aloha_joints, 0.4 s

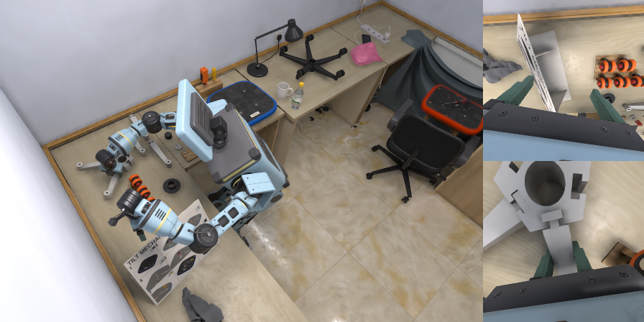R joints 116 26 -94 55 -96 90 149, 648 -276 780, -8 -15 -99, -88 48 0, 33. L joints 138 34 -76 76 98 -115 45, 571 239 1081, 0 0 -100, 0 -100 0, 110. Torso joints 334. Base. Camera 483 898 2333, -28 -53 -80, -92 38 7
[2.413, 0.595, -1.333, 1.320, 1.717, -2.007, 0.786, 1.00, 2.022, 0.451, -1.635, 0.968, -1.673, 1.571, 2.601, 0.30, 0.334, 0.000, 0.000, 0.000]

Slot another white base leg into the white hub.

[2.413, 0.596, -1.333, 1.321, 1.717, -2.006, 0.787, 1.00, 2.009, 0.447, -1.636, 0.958, -1.678, 1.556, 2.598, 0.00, 0.334, 0.000, 0.000, 0.000]
